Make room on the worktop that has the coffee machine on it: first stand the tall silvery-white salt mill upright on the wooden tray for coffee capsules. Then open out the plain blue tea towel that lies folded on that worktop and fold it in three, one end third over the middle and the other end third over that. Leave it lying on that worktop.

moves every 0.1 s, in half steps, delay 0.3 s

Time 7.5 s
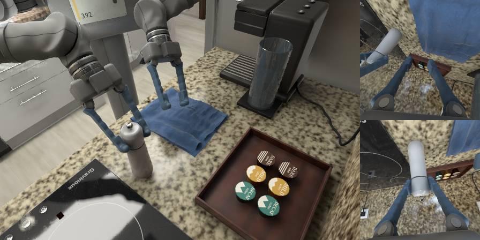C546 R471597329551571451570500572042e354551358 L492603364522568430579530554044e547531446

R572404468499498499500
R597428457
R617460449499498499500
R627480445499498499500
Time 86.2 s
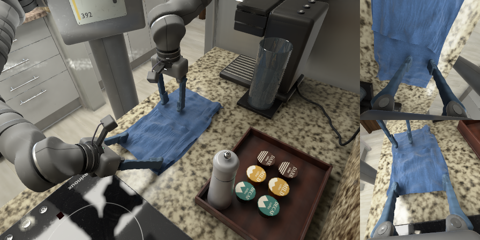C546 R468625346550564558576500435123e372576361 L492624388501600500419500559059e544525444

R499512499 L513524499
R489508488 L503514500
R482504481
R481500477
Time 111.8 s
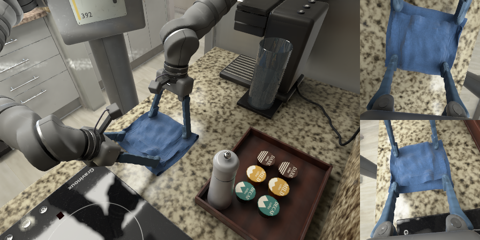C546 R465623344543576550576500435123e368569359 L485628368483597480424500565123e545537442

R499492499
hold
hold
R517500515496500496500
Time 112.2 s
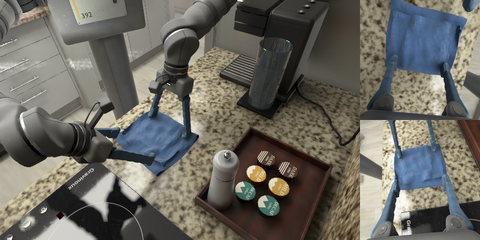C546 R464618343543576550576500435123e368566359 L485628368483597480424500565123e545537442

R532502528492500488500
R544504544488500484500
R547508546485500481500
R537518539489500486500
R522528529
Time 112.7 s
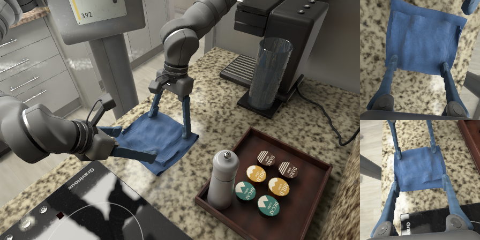C546 R466618345544576548576497435123e367567359 L485628368483597480424500565123e545537442

R501530518
R485526517
R471516513
R463510513
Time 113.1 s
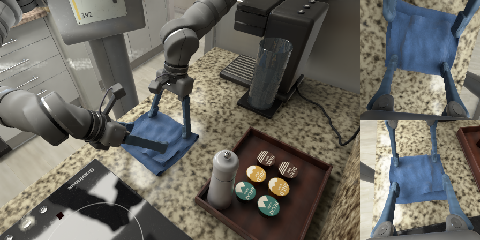C546 R472620351550575543575487436123e364572360 L485628368483597480424500565123e545537442

R457504513
R454500513
R454492510
R457482507
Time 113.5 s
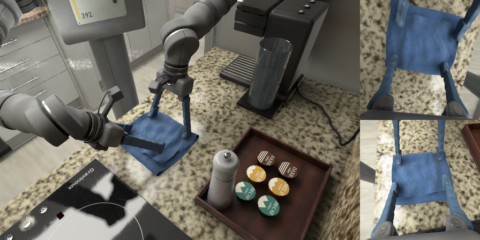C546 R468624354551575543575486435123e359575360 L485628368483597480424500565123e545537442

R466470505
R474464502
R483472500
R493484498
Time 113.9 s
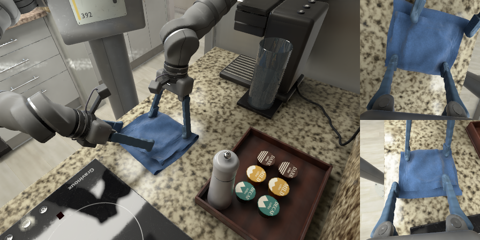C546 R460622356551575543575486435123e350574361 L485628368483597480424500565123e545537442

hold
hold
R500500500
hold
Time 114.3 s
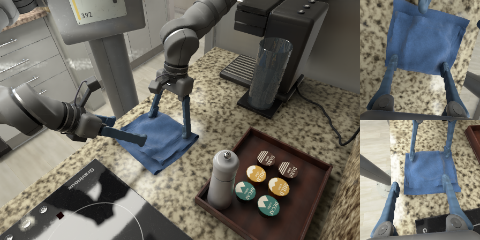C546 R458618356551575543575486436123e348572361 L485628368483597480424500565123e545537442

R499492499 L501498501
R497476497 L503482503
R493452493 L503458506
R483430488 L501432513
R468416478 L498416518
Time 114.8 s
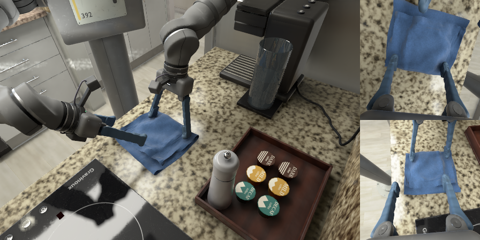C546 R458617356551575543575486436123e348571361 L485627368483597480424500565123e546537442

R450412470 L494412525
R440414466 L492414527
R437420463 L489420529
R444432467 L491432525
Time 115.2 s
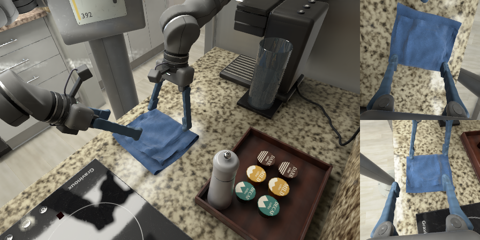C546 R455608354551575543575486436123e346567360 L485619369483596480424500564123e546532445

R457448475 L492450521e498464518
R472466485 L497468514
R485482493 L498482507
hold
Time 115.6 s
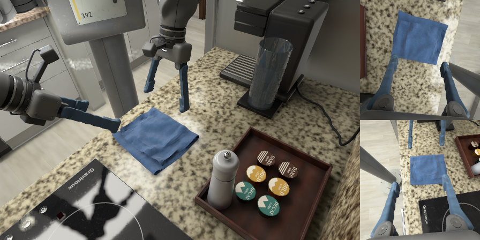C546 R444593348551575543575486435123e340558361 L483604374483596480424500564123e547523450

L500498500
hold
hold
hold
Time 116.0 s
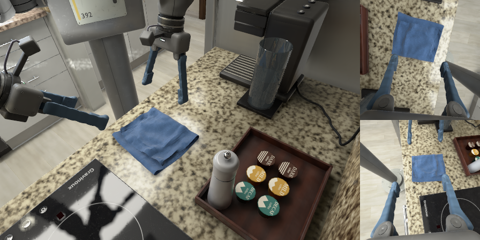C546 R442590346551575543575486436123e339557361 L483601376483597480424500564123e547521451

hold
hold
hold
hold
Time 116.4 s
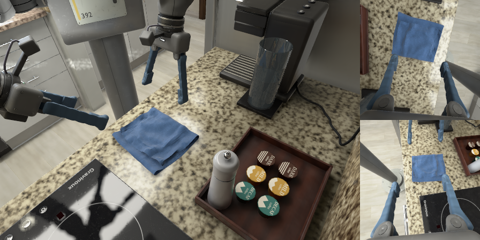C546 R442590346551575543575486436123e339557361 L483601376483597480424500564123e547521451

hold
hold
hold
hold
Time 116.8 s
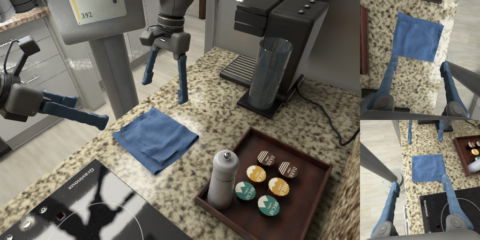C546 R442590346551575543575486436123e339557361 L483601376483597480424500564123e547521451

done
